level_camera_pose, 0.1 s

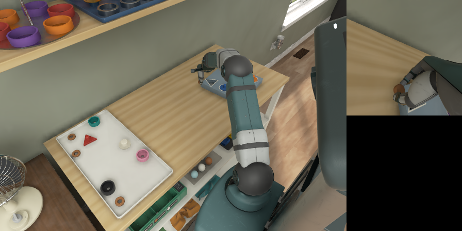R 144 819 1066, 0 100 0, -10 0 100, 9, tips 15 29 124, 16 63 125, 7 44 65. Base. Camera 898, -1 72 69, 100 2 0
R536705516500600500490500600009t500500500i500500500m500500500 B500500500

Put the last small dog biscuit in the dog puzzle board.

R547706523500600500496500600000t500507498i501493498
